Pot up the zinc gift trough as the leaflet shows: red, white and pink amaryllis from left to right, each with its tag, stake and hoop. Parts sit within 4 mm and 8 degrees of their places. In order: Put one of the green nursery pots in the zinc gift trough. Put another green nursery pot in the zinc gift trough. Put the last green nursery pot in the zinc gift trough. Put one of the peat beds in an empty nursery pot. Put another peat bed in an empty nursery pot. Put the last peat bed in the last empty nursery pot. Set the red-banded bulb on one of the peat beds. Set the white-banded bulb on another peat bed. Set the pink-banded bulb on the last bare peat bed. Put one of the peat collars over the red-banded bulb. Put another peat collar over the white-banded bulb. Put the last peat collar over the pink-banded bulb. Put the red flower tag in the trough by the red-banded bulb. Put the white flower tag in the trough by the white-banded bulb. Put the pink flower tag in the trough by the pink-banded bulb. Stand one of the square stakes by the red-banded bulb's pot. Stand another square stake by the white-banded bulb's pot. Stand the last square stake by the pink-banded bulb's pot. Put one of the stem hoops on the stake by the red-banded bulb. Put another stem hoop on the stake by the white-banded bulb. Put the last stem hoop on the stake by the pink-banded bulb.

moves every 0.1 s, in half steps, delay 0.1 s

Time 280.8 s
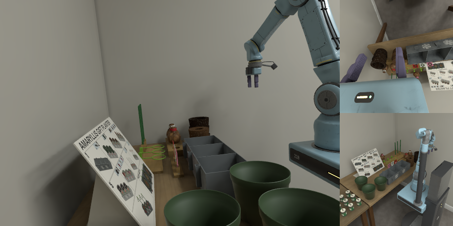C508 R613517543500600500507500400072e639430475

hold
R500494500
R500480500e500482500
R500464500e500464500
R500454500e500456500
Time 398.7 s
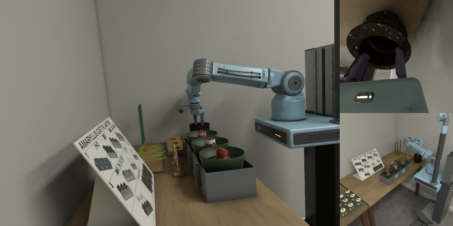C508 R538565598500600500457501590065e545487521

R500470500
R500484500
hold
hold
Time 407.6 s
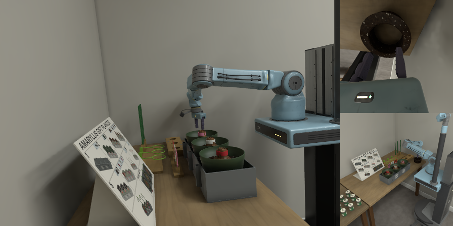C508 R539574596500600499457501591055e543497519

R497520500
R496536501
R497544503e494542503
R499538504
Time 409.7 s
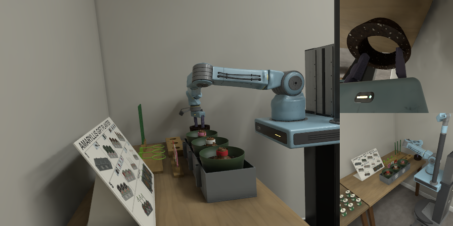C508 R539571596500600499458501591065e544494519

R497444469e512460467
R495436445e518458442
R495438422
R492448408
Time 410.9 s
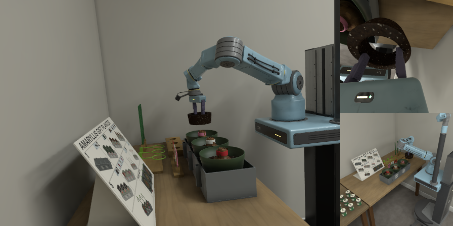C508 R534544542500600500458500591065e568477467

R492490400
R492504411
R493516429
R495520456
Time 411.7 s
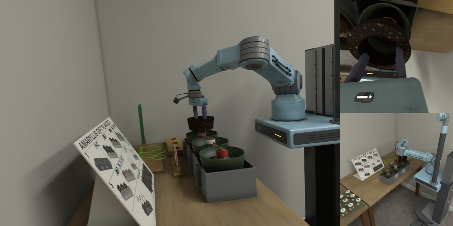C508 R532546517501600500458501591065e579483453

hold
R500502500
R501508499
R503518497
R501536496
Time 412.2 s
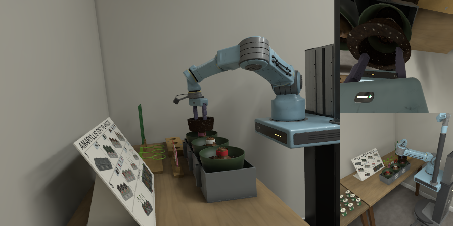C508 R532548517501600500458501591065e579485452

R501552499
R500564500
R500564500e487554496
R500554500e490548496
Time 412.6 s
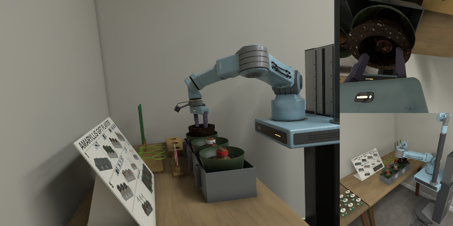C508 R532560517501600500457501590065e576495451

R500540500499500501500e493534499
R500530500
R500522500
R500510500
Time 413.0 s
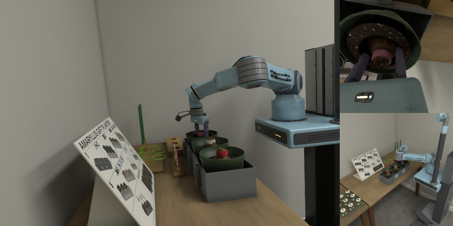C508 R532568517500600499458501591065e575501450

hold
hold
R500500500500500500495
hold
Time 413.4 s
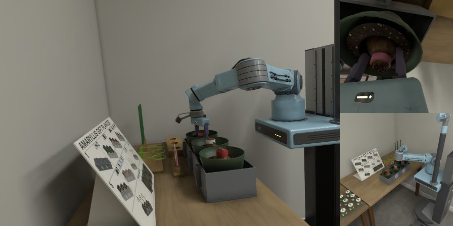C508 R532569517500600499457501591065e575501450

hold
hold
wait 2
R500490500
R500476500
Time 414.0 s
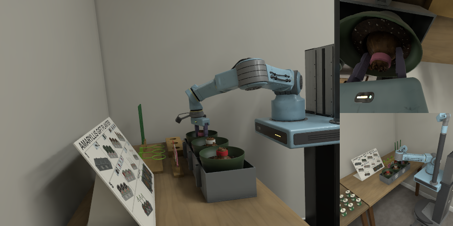C508 R532569517500600499457501590060e575501450

R500458500
R500448500500498500500
R497456497500488500500
R494472497500476500500
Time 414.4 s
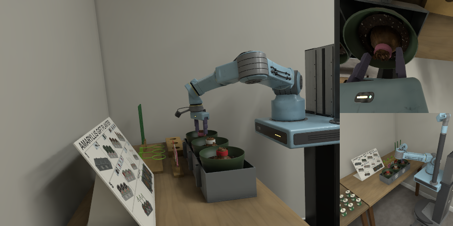C508 R532560517500600499456501590060e577492451

R491482497500468500500
R490486496500464500500
R487490493500462500500e500482506
R484492493501462499500
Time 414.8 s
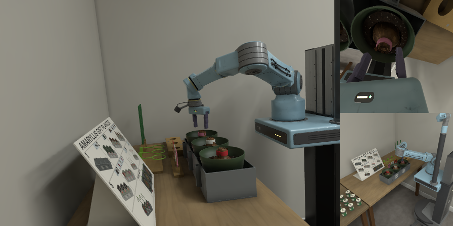C508 R530556516500600499435501576060e577486453

R484494493501464499500
R484494493500464500500
R483496492499462501500
R483498492500462500500
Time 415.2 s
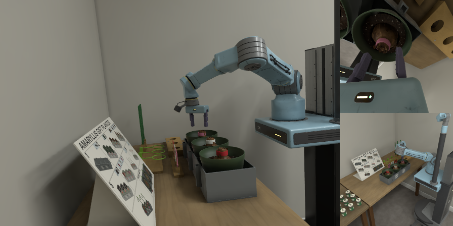C508 R527554514501600499416501554060e577482455

R483496492500462500500
R484498490500462500500
R483498492500464500500e499490507
R483498492500464500500e497492509
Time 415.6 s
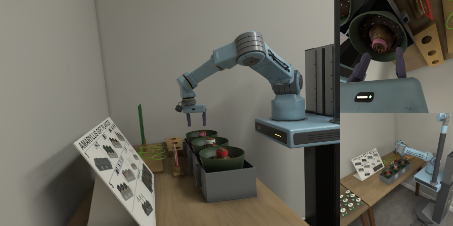C508 R523554512501600499404501528060e577478457

R483498492500462500500e496488510
R484500493500462500500
R483500492500462500500
R483500492500462500500
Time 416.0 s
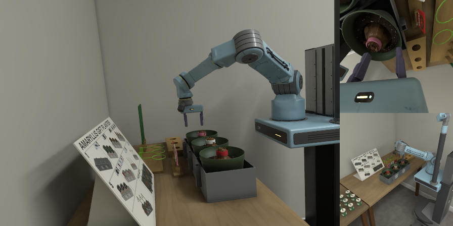C508 R519554511501600500400501500060e576475460

R483500492500464500500
R483500492500462500500
R483500492499462501500
R483500492499464501500e496494510
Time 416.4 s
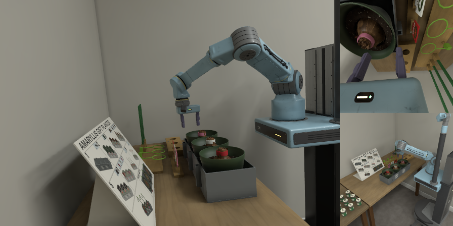C508 R515554509501600499404501471060e574472463

R484500493501464501500
R483502492501462501500
R483502492500462500500
R483502492500462500500
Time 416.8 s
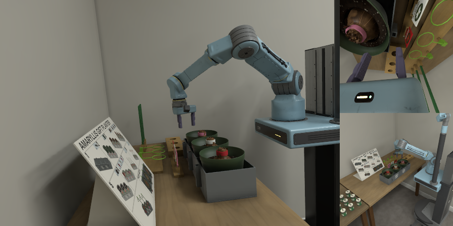C508 R512554507500600500416500445060e573471466

R484504493500464500500
R484504493500464500500
R483504492500464500500
R483506492500462500500e492502509
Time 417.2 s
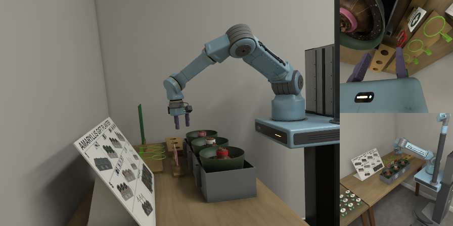C508 R508555505500600500435500424060e571469469

R486508492500462500500
R487508493500464500500
R486508495500464500500
R486512495500462500500
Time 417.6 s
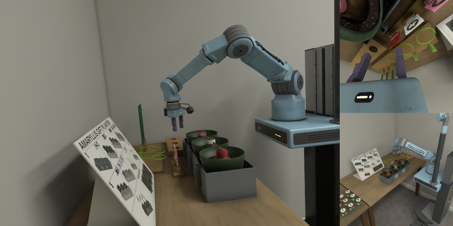C508 R505556504500600500459500409060e569469472

R489514494500462500500
R493514496499464501500
R493516496499462501500
R493516496500464500500e492506509
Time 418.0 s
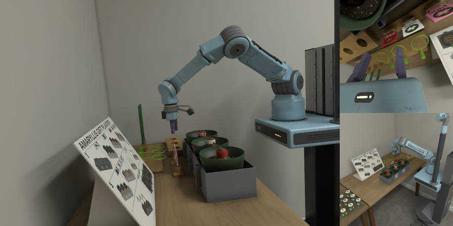C508 R503559503500600499487499401060e567469475

R496514499500470500500e493506504
R499512499500476500500
R500506500500486500500
hold
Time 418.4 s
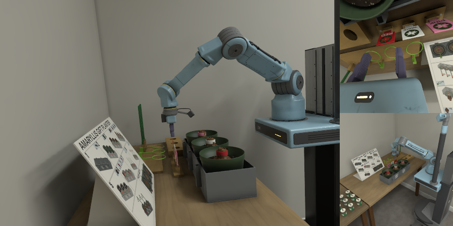C508 R502562502500600499508499400060e566469476

R500500500
hold
R500502500
R500508500
R500518500
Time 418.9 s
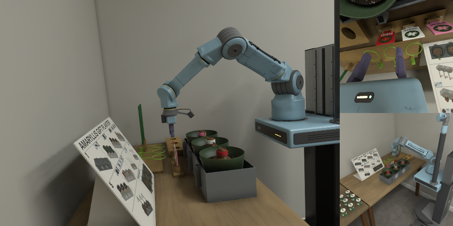C508 R502563502500600499509499400060e566470476

R503534500500502500500
R503548500
R500550500501502501500
R499548501
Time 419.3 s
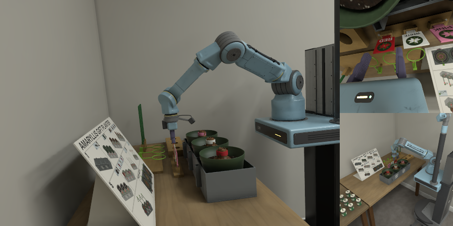C508 R502571502500600499508499400060e564473476

R501536501
R500524503
R499510501
R500504500
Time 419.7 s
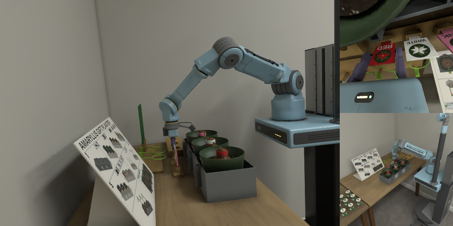C508 R502578503500600500508500400060e562478476

hold
R500500500500500500486
hold
hold
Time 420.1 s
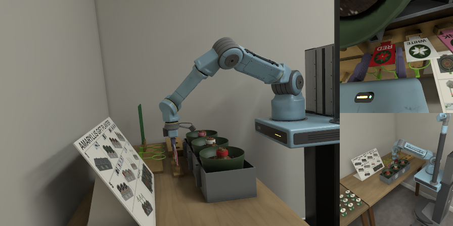C508 R502578503500600500508500400050e562478476

hold
R501498499
R501488499499500499495
R501476499e508488497
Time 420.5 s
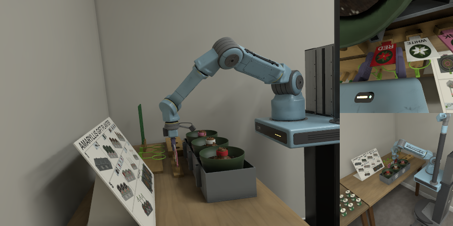C508 R502577503500600500507500400049e562478476

R499458499
R499446499
R500452500
R501468501
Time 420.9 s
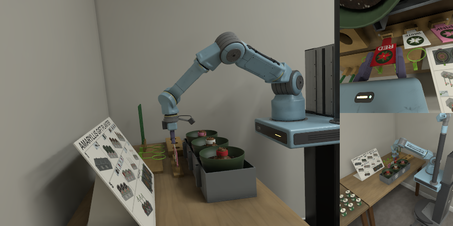C508 R502567503500600499508499400049e565472476

R500486500
hold
R500500500
hold
R500498500
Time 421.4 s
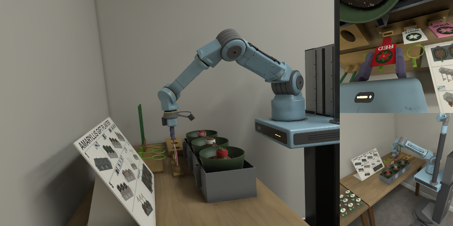C508 R502565503500600499508499400049e565471476

R500490500
R503478497
R508460494
R517442488
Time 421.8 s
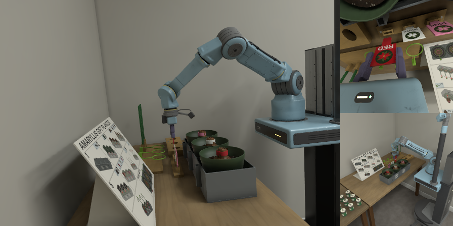C508 R503560502500600499507499400049e567467476

R534430477e548448482
R550426465e565442474
R564434454e573440471
R571446447e579446471
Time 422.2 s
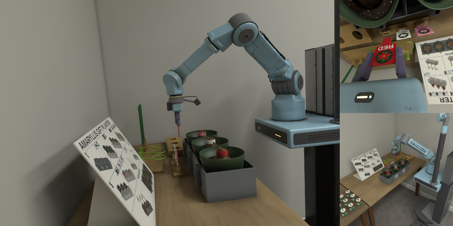C508 R513545495500600499507499400049e580455471

R573458440500498500500
R574466435
R574470430
R573474428
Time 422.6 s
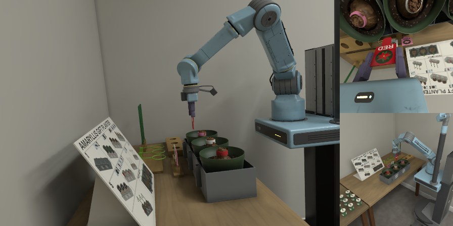C508 R529537481499600499508499400049e598445465

R571476424e580478472
R568476421e580484472
R564476420e575488478
R561478417e572490481
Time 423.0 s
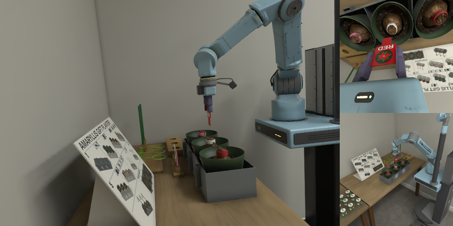C508 R544532464500600500508500400049e616441460

R558482414e566496481
R555490409e561504478
R551504410500498500500e552514472
R547522412e543524467
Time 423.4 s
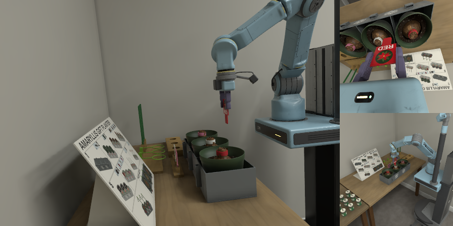C508 R556529445500600500509500400049e629442455

R537548425e528538460
R529572439e514548455
R518590459e501552456
R508594477e490552462
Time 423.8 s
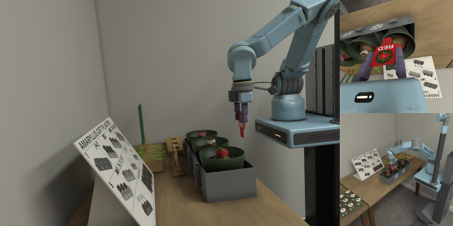C508 R563544431500600500509500400049e632452445

R503586491499500501500e485546469
R501570499e486538475
R500548500e488528483
R500528500e493518490
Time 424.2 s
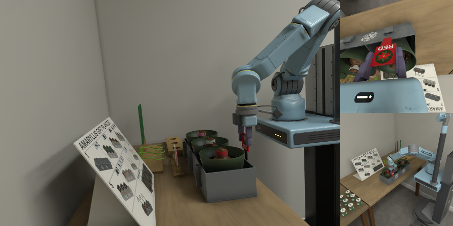C508 R564560430499600499509499400049e629461440

R499512501
hold
hold
hold
R501506499
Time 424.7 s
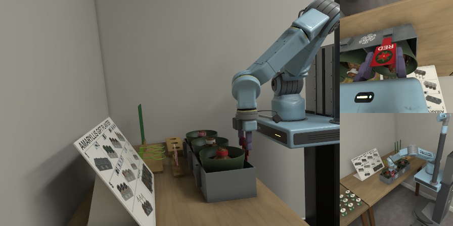C508 R563561430499600499509499400049e629462439

R501514499
R500514500
R500508500
R503504500
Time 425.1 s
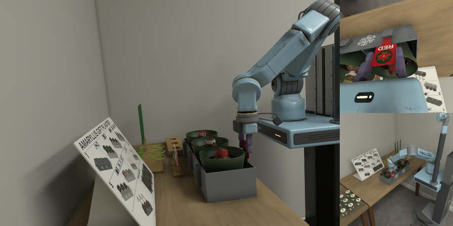C508 R564563430499600499509499400049e628463438

R506504500
R507504501
R506504500500500497500
R500508500
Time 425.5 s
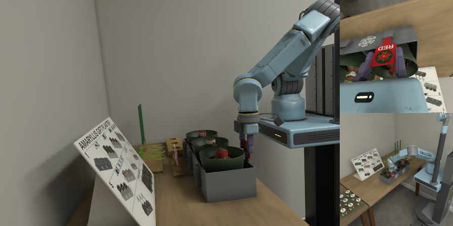C508 R564564430499600499509499400049e629463438

R497510500
hold
R497502500
hold
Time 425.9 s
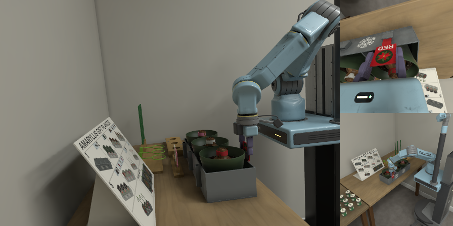C508 R564565430500600499509499400049e628464438

hold
R500510500
R500522500
R500526500
R500524500500500500510
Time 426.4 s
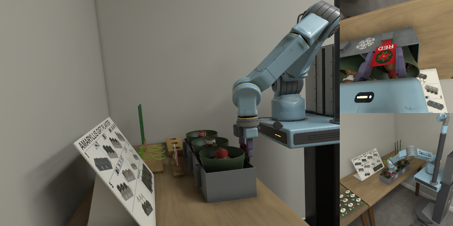C508 R564568430500600499509499400049e626466437

R500514500500500500509
hold
hold
hold
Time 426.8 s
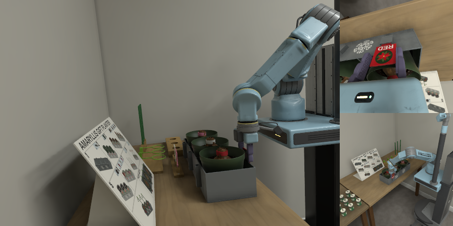C508 R564571430500600499509499400058e626468436

hold
R500490497
R500480494
R499460496e514480508
R496444501e516470515
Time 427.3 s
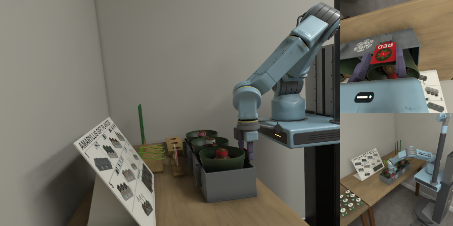C508 R564568429500600499509499400058e627465437

R482440516e499464521
R464450534e478468523
R441464552e455476526
R429476565e438486526
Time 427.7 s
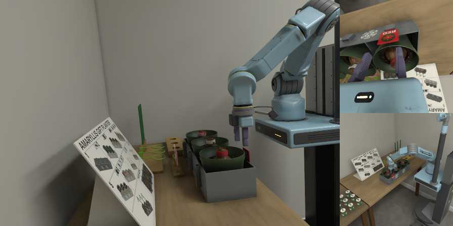C508 R558556434500600499509499400058e623458442

R423488570e431494525
R425494572e428498525
R425498572e427504526
R422500572
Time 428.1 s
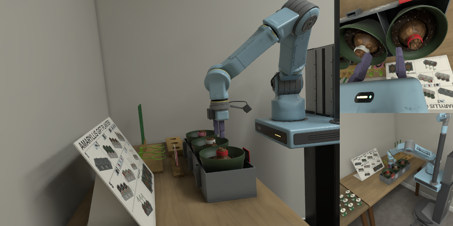C508 R542553449500600499509499400058e608458448

R422502572
R422502572
R423504570
R424506569e430524535
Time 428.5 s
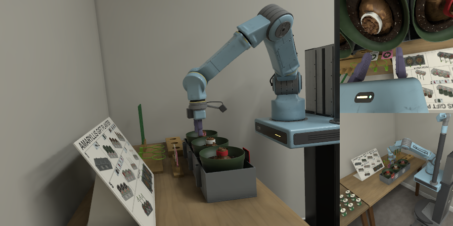C508 R525554465500600499509499400058e591460457

R424510569e431530533
R429518567
R440526556
R457532539500500500500
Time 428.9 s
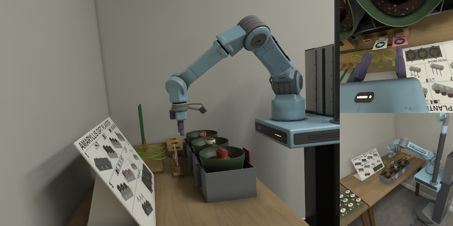C508 R509557480500600499509499400058e576467464

R473528524
R487522513
R497512503
hold
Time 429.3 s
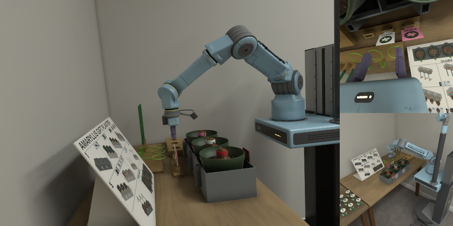C508 R504562485500600499509499400058e572471467

hold
hold
R500508500
R500520500500502500500
R500534500
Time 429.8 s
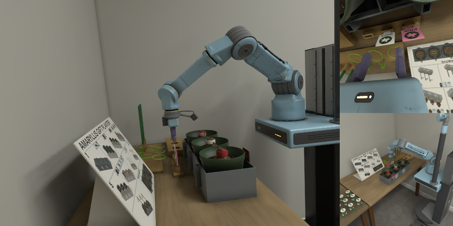C508 R504564485500600499509499400058e571472467

R500544500500502500500
R501550501
R500548503e490534493
R500536503
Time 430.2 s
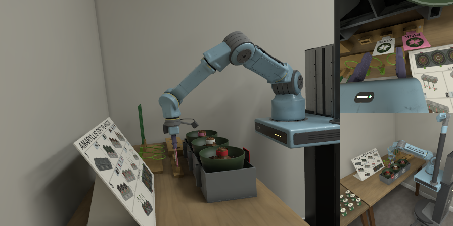C508 R504573485500600499508499400058e569479466

R499522501
R499510501
hold
hold
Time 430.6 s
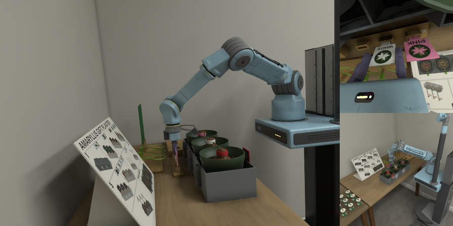C508 R503578485500600499508499400058e568481466

R500500500500500500488
R500500500
hold
hold
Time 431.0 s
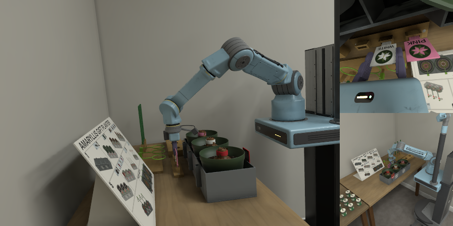C508 R503578485500600499508499400050e568481466

R501498499500500500495
R501488499
R501476499
R499458499
